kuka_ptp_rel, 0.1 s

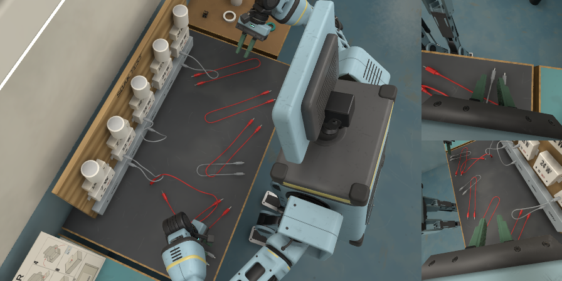R joints 51 59 -5 116 103 -98 -38, 411 -302 278, 11 61 -79, 99 -17 0, 24. L joints 102 72 -109 120 95 -91 -139, 270 367 72, -49 5 -87, 10 99 -1, 24. Torso joints 460. Base. Camera 219 489 1446, 13 -34 -93, -92 -39 1

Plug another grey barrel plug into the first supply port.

R: PTP_REL {A1 0.20, A2 0.99, A3 -0.42, A4 0.05, A5 1.41, A6 0.23, A7 -1.35}
L: PTP_REL {A1 -0.18, A2 0.05, A3 -0.23, A4 0.42, A5 -0.88, A6 0.15, A7 -0.67}
